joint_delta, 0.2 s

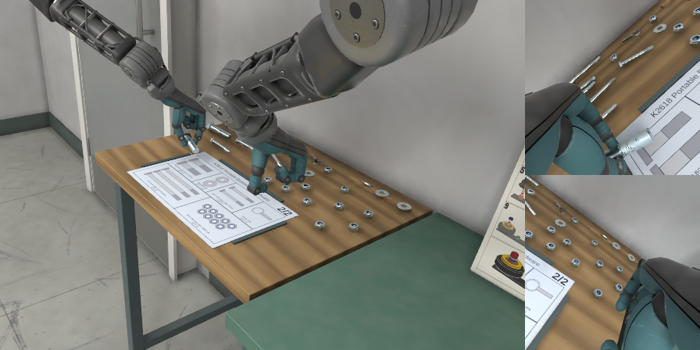R joints 11 74 -88 137 -26 -64 100, 212 -236 128, -1 0 -100, 100 3 -1, 22, tips 16 21 106, 17 73 108, 6 43 74, -10 40 66. L joints -6 53 -59 116 -19 -50 75, 281 186 44, 0 0 -100, -99 17 0, 2, tips 15 -35 124, 16 -60 125, 7 -44 64, -10 -42 57. Torso joints 531. Base. Camera -296 -847 568, 55 70 -46, 80 -59 5

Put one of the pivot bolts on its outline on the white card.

R500499500499499500501501t500500500i500500500m500500500r500500500 L490423504490469413526498t502486495i503513495m500499500r500500500 B500500500
